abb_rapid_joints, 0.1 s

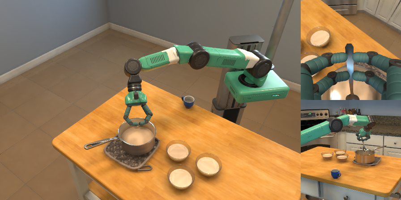R joints 80 66 31 46 77 2, 363 -664 194, 72 -1 -69, -1 -100 0, 7, tips 18 -12 130, 18 10 129, -18 9 129, -18 -10 130. Torso joints 870. Camera 1124 -741 985, -75 13 -64, 16 99 0
MoveAbsJ [79.6,66.1,31.3,46.4,77.0,2.4], vmax, fine, tool0;
g_MoveTo 6.8;
Set_thumb [18.4,-12.5,129.7];
Set_index [18.4,10.3,129.2];
Set_middle [-18.4,9.1,129.4];
Set_ring [-18.4,-10.0,130.0];
Set_torso [869.7];

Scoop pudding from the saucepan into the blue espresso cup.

MoveAbsJ [80.1,69.8,30.6,47.9,77.0,0.2], vmax, fine, tool0;
g_MoveTo 0.0;
Set_thumb [18.4,-9.7,128.1];
Set_index [18.4,6.7,127.7];
Set_middle [-18.4,7.0,127.7];
Set_ring [-18.4,-9.3,129.6];
